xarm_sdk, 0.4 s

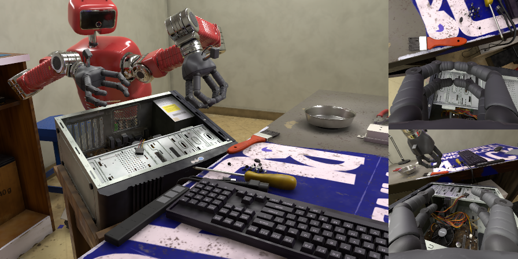R 584 411 867, 22 93 -31, 96 -27 -13, 70, tips 18 -43 146, 18 43 147, -18 43 147, -18 -43 147. L 559 712 848, 16 44 -88, 90 -43 -4, 0, tips 18 8 130, 18 -6 130, -18 -8 131, -18 9 131. Camera 1417 1043 1104, -86 -39 -33, -41 91 -2
right.set_servo_cartesian([584.2, 410.8, 866.8, -157.6, -70.3, 53.2])
right.set_gripper_position(473)
right.move_thumb(18.4, -43.4, 146.4)
right.move_index(18.4, 42.8, 146.7)
right.move_middle(-18.4, 42.8, 146.7)
right.move_ring(-18.4, -42.8, 146.7)
left.set_servo_cartesian([558.8, 711.9, 848.1, -177.2, -27.8, 63.4])
left.set_gripper_position(0)
left.move_thumb(18.3, 7.6, 130.0)
left.move_index(18.4, -5.5, 129.9)
left.move_middle(-18.4, -7.7, 130.7)
left.move_ring(-18.4, 8.9, 130.8)

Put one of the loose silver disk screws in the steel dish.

right.set_gripper_position(476)
right.move_thumb(18.4, -44.0, 146.9)
right.move_index(18.4, 42.9, 147.0)
right.move_middle(-18.4, 42.9, 147.0)
right.move_ring(-18.4, -42.9, 147.0)
left.set_servo_cartesian([497.5, 795.2, 851.3, -177.1, -33.9, 66.9])
left.move_thumb(18.3, 5.7, 129.2)
left.move_index(18.4, -3.4, 129.1)
left.move_middle(-18.4, -4.1, 128.9)
left.move_ring(-18.4, 5.1, 128.9)
